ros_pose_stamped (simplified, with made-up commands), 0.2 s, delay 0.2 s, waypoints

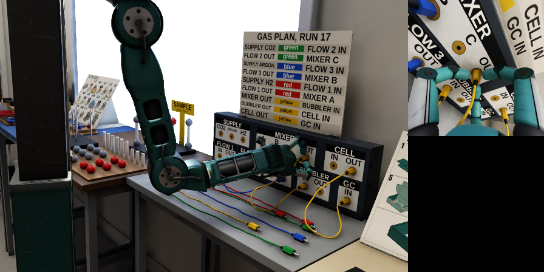R 603 116 134, 93 37 -7, 36 -80 48, 27, tips 0 -22 136, 19 11 136, -18 11 136. Base. Camera -50 -882 456, 31 93 -22, 95 -31 3
pose: {position: {x: 0.6033, y: 0.1159, z: 0.1341}, orientation: {x: 0.664, y: 0.311, z: 0.679, w: 0.042}}
gripper: {position: 0.0267}
thumb: {thumb_x: 0.0000, thumb_y: -0.0219, thumb_z: 0.1356}
index: {index_x: 0.0190, index_y: 0.0110, index_z: 0.1358}
middle: {middle_x: -0.0182, middle_y: 0.0105, middle_z: 0.1359}
base: {forward: 0.0000, left: 0.0000, turn_left: 0.000}

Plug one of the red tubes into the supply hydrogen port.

pose: {position: {x: 0.5966, y: 0.1129, z: 0.1356}, orientation: {x: 0.667, y: 0.313, z: 0.675, w: 0.043}}
gripper: {position: 0.0348}
thumb: {thumb_x: 0.0000, thumb_y: -0.0263, thumb_z: 0.1361}
index: {index_x: 0.0227, index_y: 0.0130, index_z: 0.1360}
middle: {middle_x: -0.0229, middle_y: 0.0132, middle_z: 0.1360}
base: {forward: -0.0001, left: 0.0000, turn_left: 0.000}
